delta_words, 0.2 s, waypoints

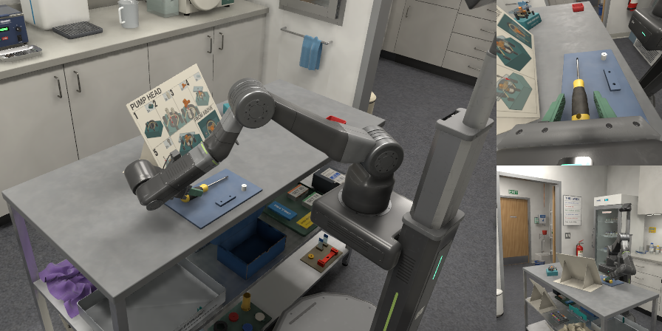R -124 856 1170, 55 58 60, 74 0 -68, 55. Base. Camera 901, 3 54 84, 100 -6 0

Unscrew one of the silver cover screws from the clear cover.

R right 15 up 23 away 15 tipnear 3 cw 6 tipleft 3 close 35 B500500500
